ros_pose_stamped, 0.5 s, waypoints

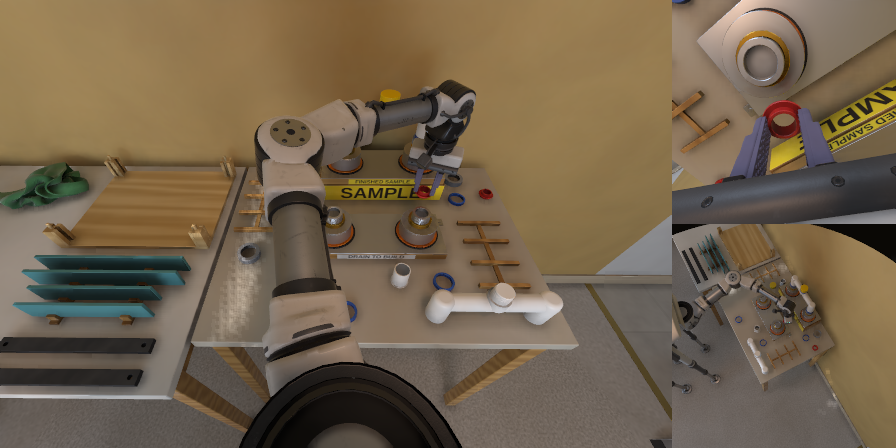R 820 -152 934, 0 1 -100, 26 97 1, 30. Base. Camera 248 9 1420, 66 8 -75, 11 -99 0
pose: {position: {x: 0.8199, y: -0.1523, z: 0.9336}, orientation: {x: 0.129, y: 0.992, z: 0.004, w: 0.000}}
gripper: {position: 0.0298}
base: {forward: 0.0000, left: 0.0000, turn_left: 0.000}

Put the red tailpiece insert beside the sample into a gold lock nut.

pose: {position: {x: 0.7633, y: -0.1471, z: 0.9321}, orientation: {x: 0.125, y: 0.992, z: 0.004, w: 0.000}}
gripper: {position: 0.0256}
base: {forward: 0.0001, left: 0.0000, turn_left: 0.000}
